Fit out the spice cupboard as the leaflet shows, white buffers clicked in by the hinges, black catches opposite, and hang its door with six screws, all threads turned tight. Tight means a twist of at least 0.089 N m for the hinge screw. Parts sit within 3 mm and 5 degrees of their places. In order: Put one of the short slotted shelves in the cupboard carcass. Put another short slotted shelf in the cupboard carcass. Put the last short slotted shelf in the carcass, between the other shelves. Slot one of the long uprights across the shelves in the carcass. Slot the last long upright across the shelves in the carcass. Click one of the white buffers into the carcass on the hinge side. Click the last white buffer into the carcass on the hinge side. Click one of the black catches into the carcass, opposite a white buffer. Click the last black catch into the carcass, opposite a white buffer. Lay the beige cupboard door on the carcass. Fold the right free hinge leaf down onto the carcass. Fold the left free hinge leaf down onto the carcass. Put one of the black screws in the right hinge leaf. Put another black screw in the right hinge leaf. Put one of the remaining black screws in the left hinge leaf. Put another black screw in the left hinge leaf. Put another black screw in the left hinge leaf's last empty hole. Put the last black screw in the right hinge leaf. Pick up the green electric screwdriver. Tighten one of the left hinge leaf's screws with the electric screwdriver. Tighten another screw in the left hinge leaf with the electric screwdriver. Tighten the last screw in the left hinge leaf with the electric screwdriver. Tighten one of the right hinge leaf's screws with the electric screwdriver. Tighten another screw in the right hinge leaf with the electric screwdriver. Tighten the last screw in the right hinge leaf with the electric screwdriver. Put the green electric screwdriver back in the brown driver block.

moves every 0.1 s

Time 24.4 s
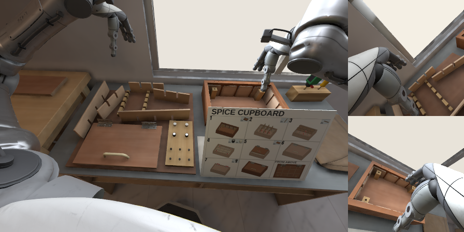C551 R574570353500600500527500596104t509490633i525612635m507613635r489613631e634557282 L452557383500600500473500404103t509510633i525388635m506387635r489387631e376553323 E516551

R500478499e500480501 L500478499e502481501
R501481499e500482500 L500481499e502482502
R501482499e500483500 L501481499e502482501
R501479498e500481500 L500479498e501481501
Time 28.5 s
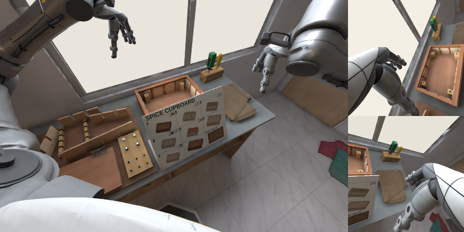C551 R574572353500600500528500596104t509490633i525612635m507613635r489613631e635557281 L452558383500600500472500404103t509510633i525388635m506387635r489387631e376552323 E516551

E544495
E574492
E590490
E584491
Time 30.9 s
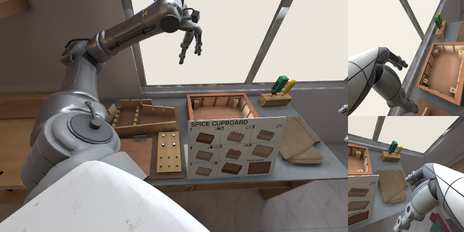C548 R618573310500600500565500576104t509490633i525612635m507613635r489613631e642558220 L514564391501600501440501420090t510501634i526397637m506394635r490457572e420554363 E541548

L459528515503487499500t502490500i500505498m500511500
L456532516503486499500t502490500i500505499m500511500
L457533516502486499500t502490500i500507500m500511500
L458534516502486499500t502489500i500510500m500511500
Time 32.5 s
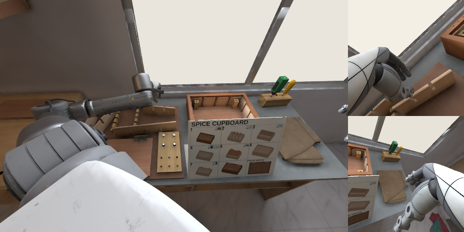C548 R618573310500600500565500576104t509490633i525612635m507613635r489613631e643558220 L474637408502600510482510402023t515469634i525430635m507430635r489457571e391591331 E541548

L500529499t500501500i500501500m500499500r501500500
L500515498501500500500t500495499i500501500m500502499r500500499
Lt499507502i500495502m500496502r500500501
Li500497501
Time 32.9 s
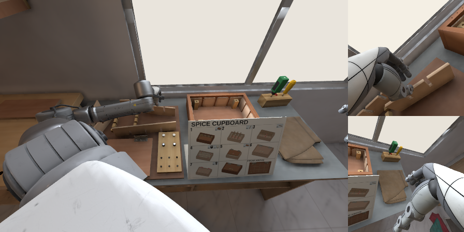C548 R618573310500600500565500576104t509490633i525612635m507613635r489613631e643558220 L474643408502599510482511402019t516466633i525430635m507431635r489456571e393596329 E541548

Lt499505501m500498501
hold
hold
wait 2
L500497498
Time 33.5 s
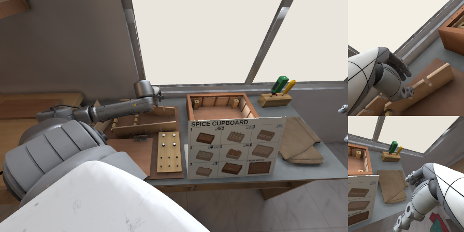C548 R618573310500600500565500576104t509490633i525612635m507613635r489613631e643558220 L474643408502599510482511402024t515470634i525429636m507429635r489456571e393596329 E541548

hold
hold
hold
L501506499
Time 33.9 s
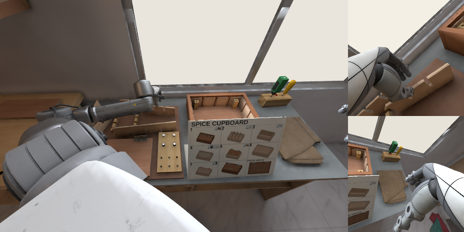C548 R618573310500600500565500576104t509490633i525612635m507613635r489613631e643558220 L474643408502599510482511402024t515470634i525429636m507429635r489456571e393596329 E541548

L501513499
L501519499
L500520499
L500520498e505510497
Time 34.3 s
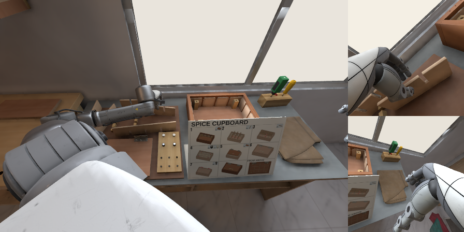C548 R618573310500600500565500576104t509490633i525612635m507613635r489613631e643558220 L474651408502599510482510402024t515470634i525429636m507429635r489456571e394600327 E541548

L500517499
L500510499
hold
hold
hold
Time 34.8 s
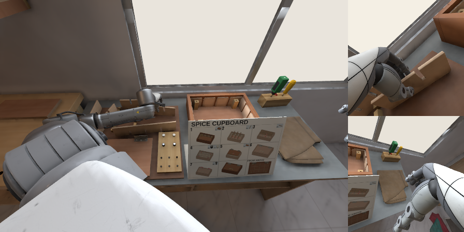C548 R618572310500600500565500576104t509490633i525612635m507613635r489613631e643558220 L474655408502599510482511402024t515470634i525429636m507429635r489456571e395602326 E541548

Lt501496500i500504500m500503500
Lt501495500i500506500m500505500
Li500506500m500505500
Lt501496500i500506500m500505500
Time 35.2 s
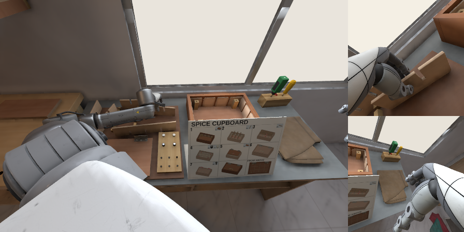C548 R618572310500600500565500576104t509490633i525612635m507613635r489613631e643558220 L474655408502599510482511402014t516465634i525435636m507434635r489456571e395602326 E541548

Lt501497500i500506500m500505500
Lt501497500i500506499m500505500
Lt501497501i500507500m500505500
Lt500501500i500501500m500505500
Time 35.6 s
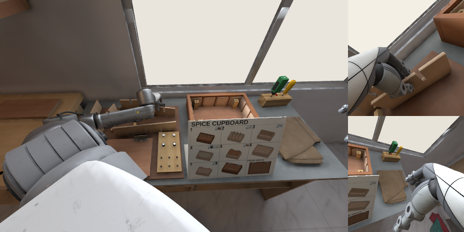C548 R618572310500600500565500576104t509490633i525612635m507613635r489613631e643558220 L474655408502599510482511402006t516463635i526440637m507440636r489456571e395602326 E541548

Lm500505500
Lt501487496i498508497m500504497
Lt504465485i496518492m499513492r500500497
Lt508449471i494526487m498521486
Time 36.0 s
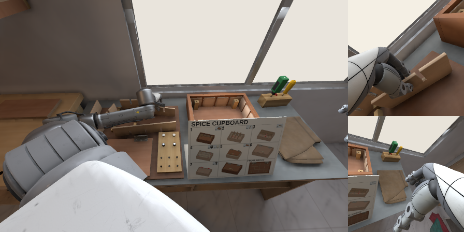C548 R618572310500600500565500576104t509490633i525612635m507613635r489613631e643558220 L474655408502599510482511402003t517461634i525442636m507442635r489456570e395602326 E541548

L500492499t509447465i493529484m497524483r500500497
L500479498t508448466r500500497
L500465498t508449466m497525483r500500497
L500455499t508449466i492530483r500500497
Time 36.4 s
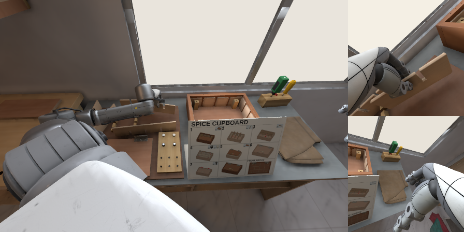C548 R618572310500600500565500576104t509490633i525612635m507613635r489613631e643558220 L474645408502599511482511402002t517460634i526442636m507442635r489456566e394599328 E541548

L502451499500501500500t508449466r500500497e495472516
L506451499500502500500t508449466r500499497e497471517
L517458498500506500500t508449466r500499497e504477519
L533469498500511500500t508449466e515486523
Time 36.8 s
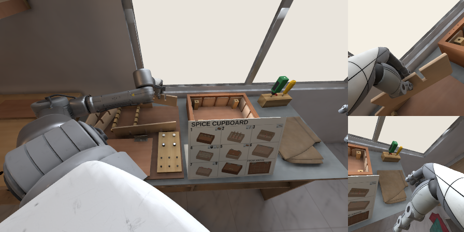C548 R618572310500600500565500576104t509490633i525612635m507613635r489613631e643558220 L479628408503599511476511404002t517460634i526442636m507442635r489455562e392588334 E541548

L547480497500516500500t508449466r500499498
L554487497500518500500t508449466
L557492497500519500500t508449466r500499499
L559495497500520499500t508449466
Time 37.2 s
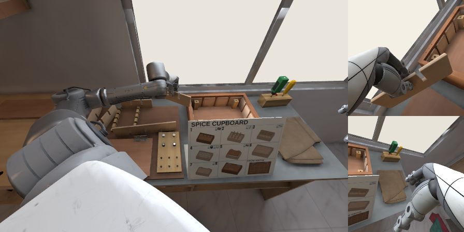C548 R618573310500600500565500576104t509490633i525612635m507613635r489613631e643558220 L501624407504599509453510413002t517460634i526442636m507442635r489454561e403587344 E541548

L559497496500520499500t508449466
L559497496501520499500t508450466
L559496496501520499500t508450466
L560496496500520499500t508450466
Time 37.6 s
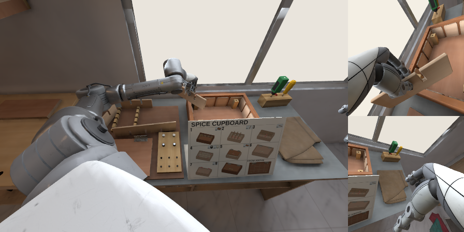C548 R618573310500600500565500576104t509490633i525612635m507613635r489613631e643558220 L525623406507599508430511429002t517460634i526442636m507442635r489454561e419590353 E541548

L560497496500520499500t508450467
L560497497500520499500t508450467
L560497497500520498500t508450467
L559497496500520498500t508450467
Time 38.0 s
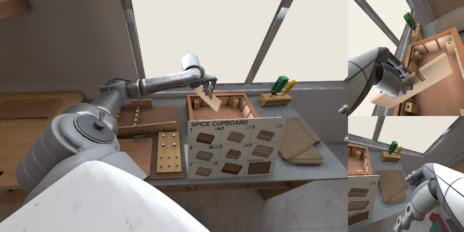C548 R618573310500600500565500576104t509490633i525612635m507613635r489613631e643558220 L549622405510599505413511452002t517460634i526442636m507442635r489454561e438589360 E541548

L559497496501520499500t508450467
L559497496501520499500t508450467
L559497496501520499500t508450467
L558498496500519499500t508450467
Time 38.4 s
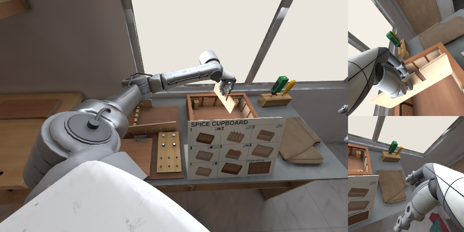C548 R618573310500600500565500576104t509490633i525612635m507613635r489613631e643558219 L573621404511599502403511478002t517460634i526442636m507442635r489454561e460585365 E541548

L554501497500518499500t508450467
L549505497501516499500t508450467
L538511497501513499500t508450467
L524517497500508499500t508450467
